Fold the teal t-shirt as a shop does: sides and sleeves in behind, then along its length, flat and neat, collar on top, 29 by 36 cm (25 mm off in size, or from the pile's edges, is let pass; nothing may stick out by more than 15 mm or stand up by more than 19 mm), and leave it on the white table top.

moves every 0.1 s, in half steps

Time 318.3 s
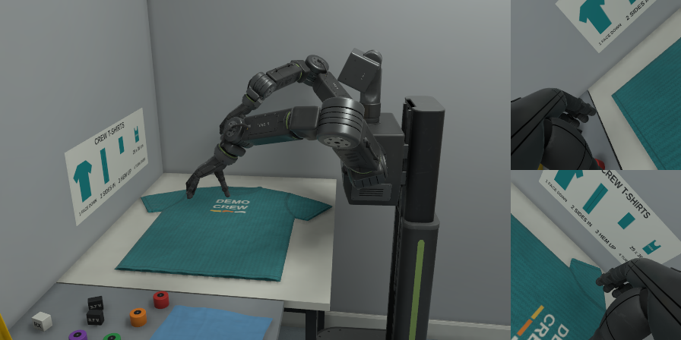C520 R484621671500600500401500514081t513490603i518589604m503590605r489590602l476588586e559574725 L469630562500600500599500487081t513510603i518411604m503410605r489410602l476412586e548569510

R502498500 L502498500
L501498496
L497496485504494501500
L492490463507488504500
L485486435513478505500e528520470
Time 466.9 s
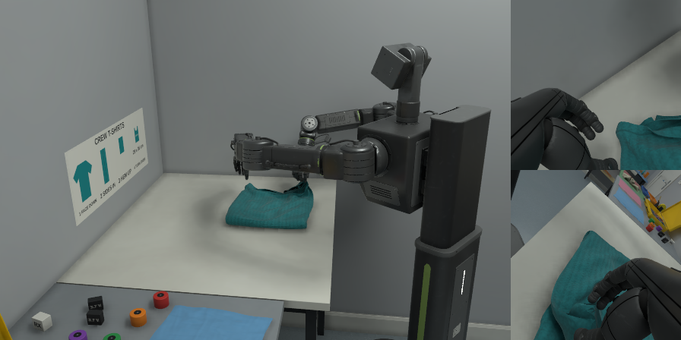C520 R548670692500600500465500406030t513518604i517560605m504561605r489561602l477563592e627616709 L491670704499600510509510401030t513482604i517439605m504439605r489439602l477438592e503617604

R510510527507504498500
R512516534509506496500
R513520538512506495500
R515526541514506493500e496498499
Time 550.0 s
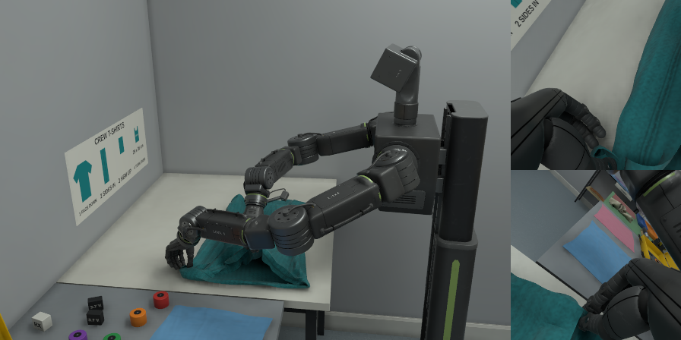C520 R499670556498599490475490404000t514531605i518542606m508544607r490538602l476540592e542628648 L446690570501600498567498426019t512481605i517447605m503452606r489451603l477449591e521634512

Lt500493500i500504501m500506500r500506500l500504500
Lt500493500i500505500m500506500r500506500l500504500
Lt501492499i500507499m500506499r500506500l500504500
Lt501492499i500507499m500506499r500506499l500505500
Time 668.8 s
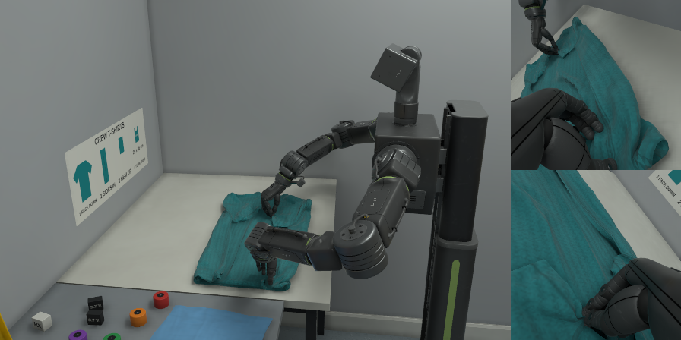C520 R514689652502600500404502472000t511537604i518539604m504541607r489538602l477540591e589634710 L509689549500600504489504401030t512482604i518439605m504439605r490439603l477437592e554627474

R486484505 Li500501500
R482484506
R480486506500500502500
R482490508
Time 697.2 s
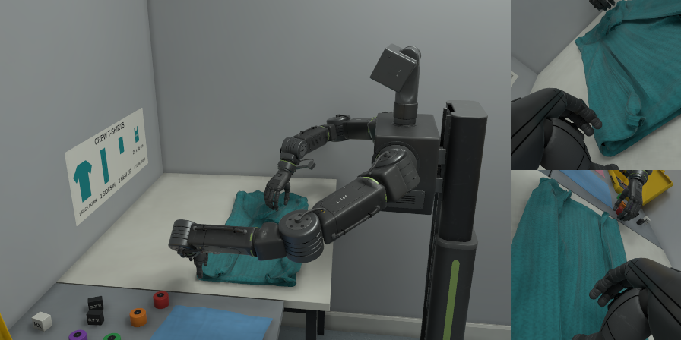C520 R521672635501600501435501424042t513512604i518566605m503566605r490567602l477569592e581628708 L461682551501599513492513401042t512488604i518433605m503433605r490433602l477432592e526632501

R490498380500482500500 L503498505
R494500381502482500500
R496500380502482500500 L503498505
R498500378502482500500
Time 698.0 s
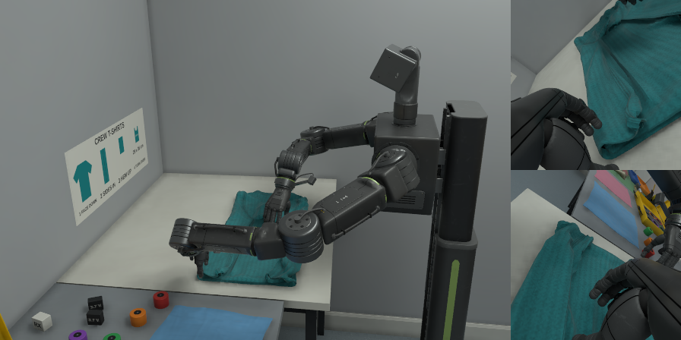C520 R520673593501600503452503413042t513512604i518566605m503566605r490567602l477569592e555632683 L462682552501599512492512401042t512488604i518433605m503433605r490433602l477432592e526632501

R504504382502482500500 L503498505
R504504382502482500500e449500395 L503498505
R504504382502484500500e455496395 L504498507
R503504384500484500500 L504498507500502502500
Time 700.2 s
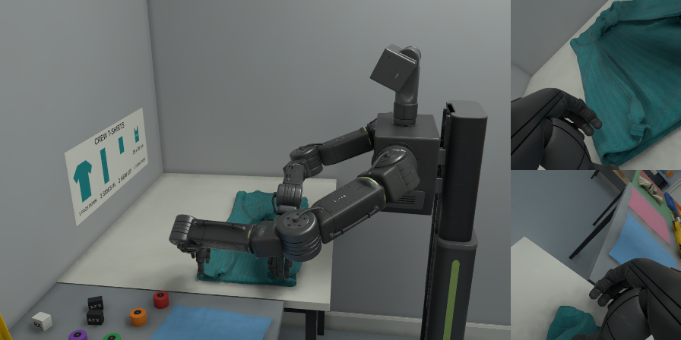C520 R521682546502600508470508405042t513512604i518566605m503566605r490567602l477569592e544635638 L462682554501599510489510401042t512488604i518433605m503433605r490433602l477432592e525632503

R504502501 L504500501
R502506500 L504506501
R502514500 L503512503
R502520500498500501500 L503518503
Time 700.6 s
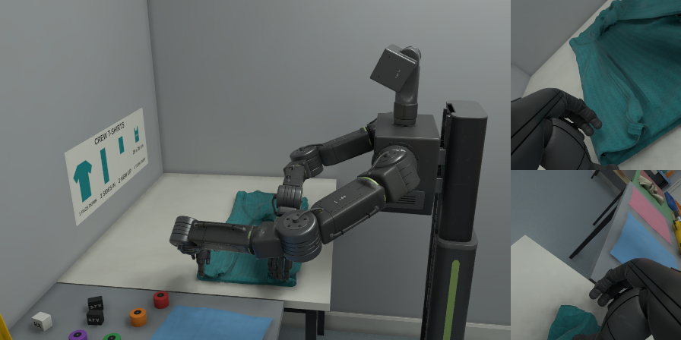C520 R521683546502600508470508405042t513512604i518566605m503566605r490567602l477569592e544636637 L462683554501599510489510401042t512488604i518433605m503433605r490433602l477432592e525633503

R502526500 L503526503
R502530500 L504530501498500501500
R502530499 L504530501
R502528499498500501500 L502526500
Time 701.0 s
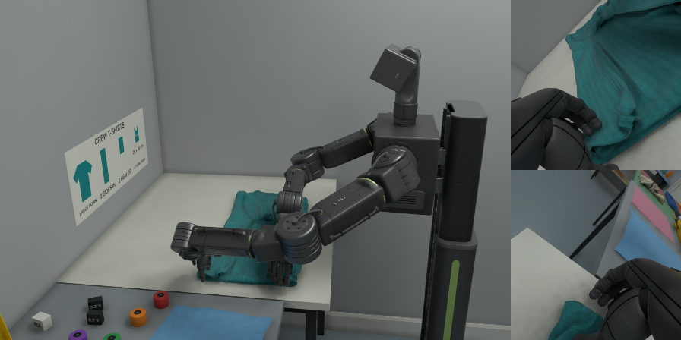C520 R520688546502600507470507405042t513512604i518566605m503566605r490567602l477569592e545638637 L463688555501600509489509401042t512488604i518433605m503433605r490433602l477432592e525635504

R502522499 L502522500
R502516500 L502516500
hold
hold
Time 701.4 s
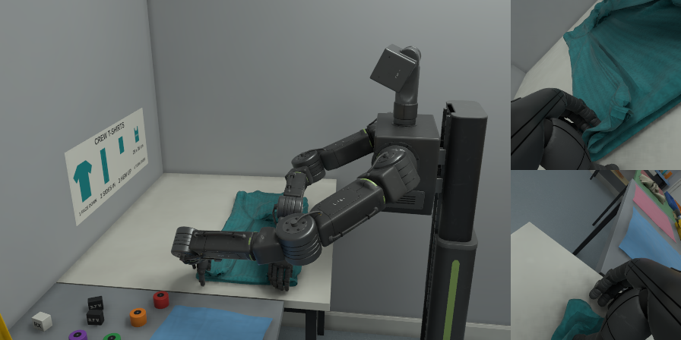C520 R520690545502600506470506405042t513512604i518566605m503566605r490567602l477569592e545640637 L462691555501600509489509401042t512488604i518433605m503433605r490433602l477432592e525636505

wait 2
Lt500500501
Rt500501500i500499500m500499500r500499500l500499500 Lr500501500l500501500
Rt500505500i500495500m500495500r500495500l500494500 L503500503t500495500i500505500m500505500r500505500l500505500
R503500505502500499500 L503502505502500499500t500495500
R502500507505500497500t500505500i500495500m500495500r500495500l500494500 L504502507504500499500i500505500r500505500l500505500
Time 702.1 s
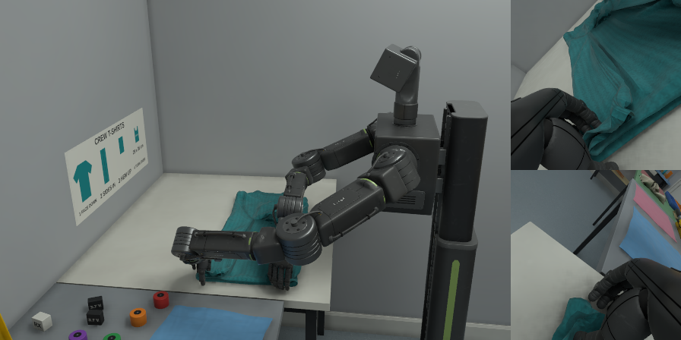C520 R521691546502600506470507405034t513516604i518562606m503562605r490563602l477564592e545640637 L462690555501600510489510401035t512485604i518437605m504437605r490438603l477436592e525636505

R504500507507500498500t500504500i500494500m500495500r500495500l500494500 L504500507506500499500t500496500i500505500m500505500r500506500l500505500
R504500507t500504500i500494500m500495500r500495500l500495500e501504494 L504502507506500499500t500496500r500506500l500505500
R504500507506500499500t500504500i500494500m500495500r500495500l500495500e505510495 L504502507506500499500t500495500i500505500m500505500r500506500l500505500
R504500509506500499500t500504500i500494500m500495500r500495500l500495500e505512495 L504502509506500499500i500505500m500505500r500506500l500505500
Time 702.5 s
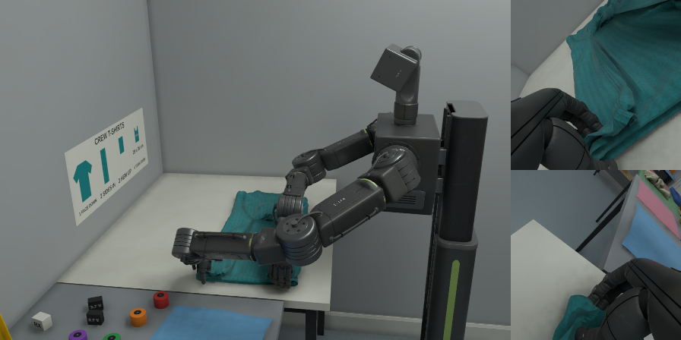C520 R521691547503599510470510405024t513520604i518556606m503557605r490557602l477557592e546640637 L463690556501599513489513401028t512483605i518442605m504442605r490444603l477442592e526637505

R504500509507500498500t500504500i500494500m500495500r500495500l500495500 L504502509508500500500t500495500i500505500m500505500r500506500l500505500
R502500509507500498500t500504500i500494500m500495500r500495500l500495500 L504502509508500500500t501495500i500505500m500505500r500506500l500505500
R502500509507500498500t500504500i500494500m500494500r500495500l500495500 L504504507508500500500t501494500i500505500m500505500r500506500l500505500
R502500509t500505500i500494500m500494500r500495500l500495500 L504504509507500498500t500494500i500505500m500505500r500506499l500505500
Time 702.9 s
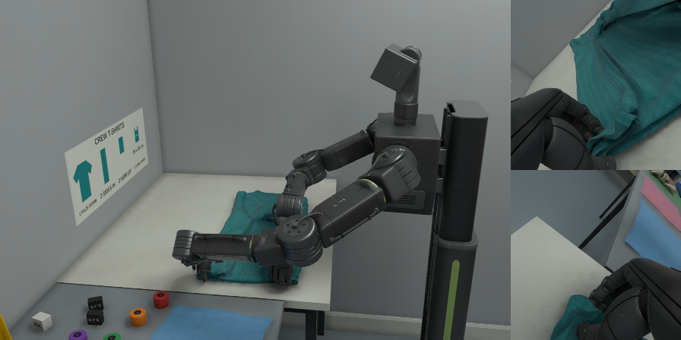C520 R521691548504599513471513405014t513524605i518550606m503551606r490552602l477552592e546641636 L463690557501599516489516402020t512479605i518447605m504447605r490451603l477447592e526637505

R504500509507500498500t500505500i500494500m500494500r500495500l500495500 L506504510507500498500t500494500i500505500m500505500r500506499l500505500
Rt500505500i500494500m500494500r500494500l500495500 L506504510507500498500t500494500i500506500m500505500r500506500l500505500
R502500507507500498500t500505500i500493499m500494500r500494500l500495500 L506504510506500499500t500494500i500506500m500505500l500505500
R502500507t500506500i500493498m500494499r500494500l500495500 L506504510506500499500t500494500i500506500m500505500r500505500l500505500
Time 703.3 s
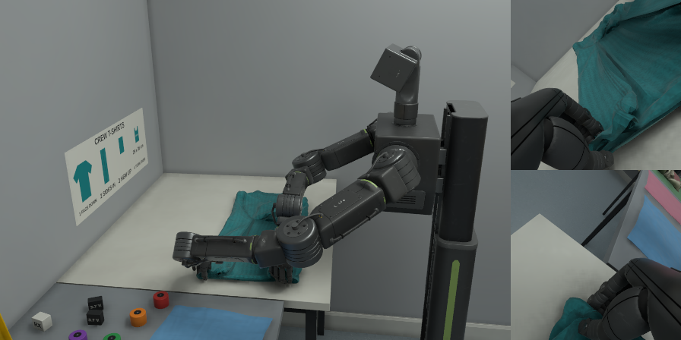C520 R521691549505599516471517406004t513527605i518543606m503544606r489545603l476545592e546640636 L463690558502598520489520403008t512473605i518453606m503453606r490458603l477454592e526638506

R504500509506500499500t500507499m500493499r500494499l501495500 L506504510506500499500t500493500i500507499m500506500r500505500l500505500
R504500507504500499500t500508499r500494499l501495500 L504504509506500499500t501492499i500508498m500506499l500505500
Rt500506499i499498500m500498499 Lt501494499m500507499
Rt502519493i498491496m501495496 Lt501494498i500503499m500503499r500501499
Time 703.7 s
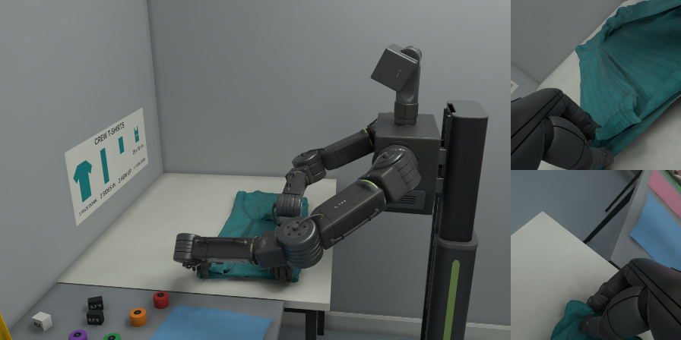C520 R522691550506598519471519406000t512529606i518542605m503541606r489539602l477540592e545640636 L463690559502597522489522403003t512473606i518457606m503457606r490461603l476459592e526639506

R501500502t504531485i497484492m501491494 Lt502480493i499509496m500505497l501501500
Rt505538480i498480490m501489494 Lt504468486i498515493m501508495
Rt505537480 Lt505461480i497520490m501510494
Ri497481490
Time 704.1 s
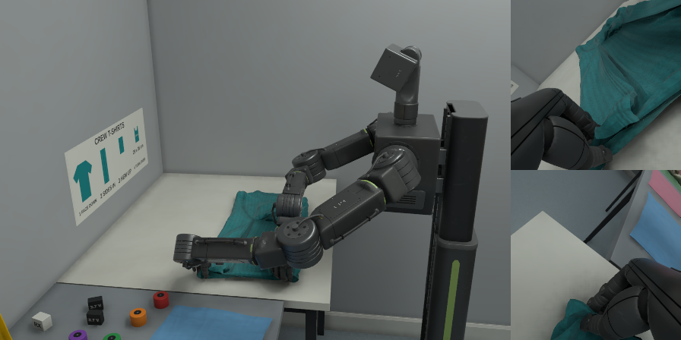C520 R522691550506598519471520406000t512531605i518541605m504540606r489538602l477539592e545640636 L463690559502597523489523403001t512470605i518457606m503457606r489461602l477460592e526639506

hold
hold
R500492498 L502496500
R501484496498502501500 L502488499e497490495
R500470492496502501500 L501474496500498500500e498484489
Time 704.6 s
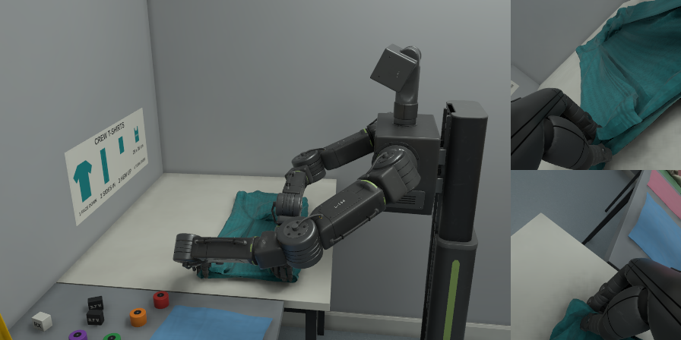C520 R522690550506598518470519406000t512531605i518541605m504540606r489538602l477539592e545639635 L463690559503597523489523403001t512470605i518456606m503457606r489461602l477460592e526639506

R499460487493502502500 L499460494500496500500m502511494
R498448481491504504500 L499448487500494500500
R498440475491504504500 L500440484500494500500
R497436470489504503500 L497434477500494500500t505463480
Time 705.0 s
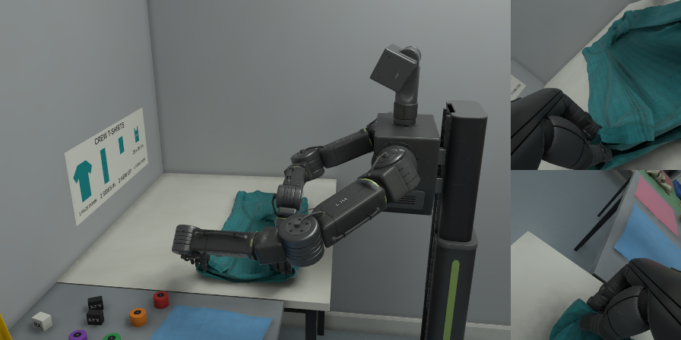C520 R521682546505599514468515406000t512531605i518541605m504540606r489538602l477539592e544637635 L463682557502597523492523403000t512470605i518456606m501457606r489461602l477460592e527635502

R496434466488504505500e490462483 L497434470500494500500
R494434464486504505500e487452485 L494434464500494500500
R494436464486506505500e488450483 L495436462500494500500i497522489
R496436466488506505500e490450483 L495434462498492500500
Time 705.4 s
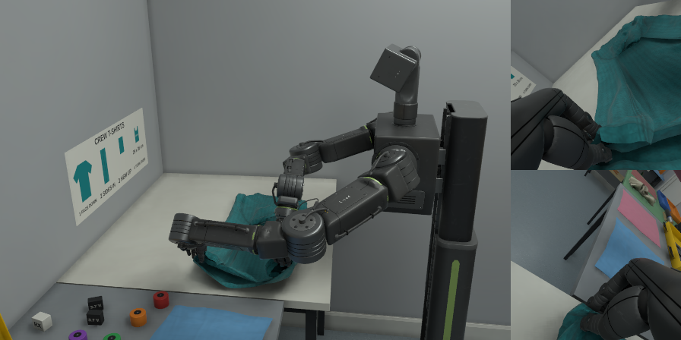C520 R520671540503600507466507406000t512531605i518541605m504540606r489538602l477539592e543630632 L462672551501597523495523403000t512469605i518456606m501457606r489461602l477460592e528631498

R497434468488506505500e491448487 L496434466498492500500
R498432475488506505500e492450492 L498432473500492500500e505466481
R498430481488506505500e493446496 L499430479e502460484
R499430485488504505500e492442498 L500428484502494500500
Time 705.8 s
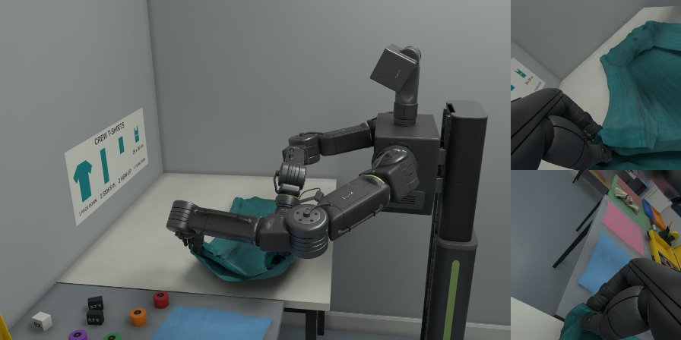C520 R519661536500600501462501407000t512531605i518541605m504540606r489538602l477539592e541622631 L461661547500597522499522403000t512469605i518456606m501457606r489461602l477460592e529625494

R501428488488504505500e493432502 L499428485502494500500
R502428490489506503500e495432503 L501426488502492500500
R502428492489506503500e497440503 L500426490502494500500e503480495
R501432494491506504500e501444504 L502430492502494500500e499462494
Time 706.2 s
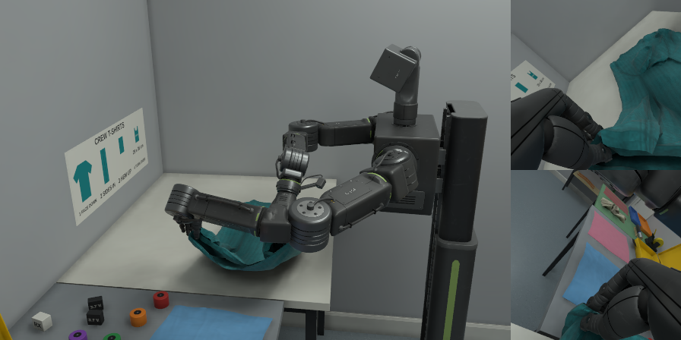C520 R519651534498600496460495408000t512531605i518541605m504540606r489538602l477539592e540611632 L461651545499597523502523403000t512469605i518456606m501457606r489461602l477460592e530620492

R502440499491504504500e501446504 L501440494502494500500
R502450500e502456507 L503450497
R502462500495502503500 L502462500502496500500
R502476500 L504476501
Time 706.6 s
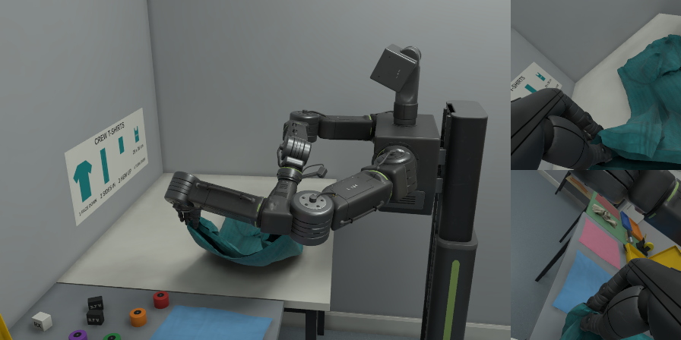C520 R518642533496600492459491410000t512532605i518541605m504540606r489538602l477539592e540604633 L460642544498597524505524403000t512469605i518456606m501457606r489461602l477460592e530616491

L502486500
R504494501
hold
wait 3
R504494509 L506492510
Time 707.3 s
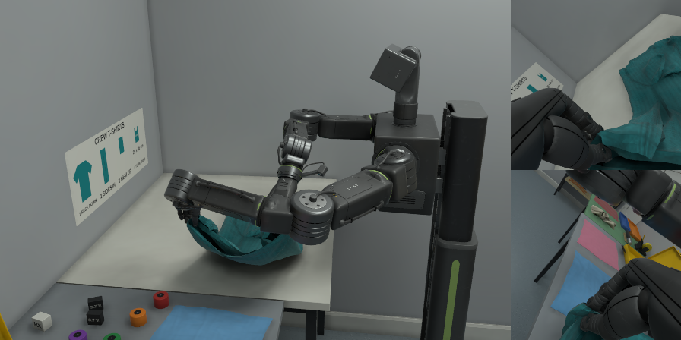C520 R519641533496600491458490410000t512532605i518541605m504540606r489538602l477539592e541603633 L460641544498597525505525403000t512469605i518456606m501457606r489461602l477460592e530615491

R506488520498500500500 L507486520
R510478533e501478537 L510478533
R512472546498502501500e503462546 L514472546498498500500
R515464559498502501500e506458561 L517466560
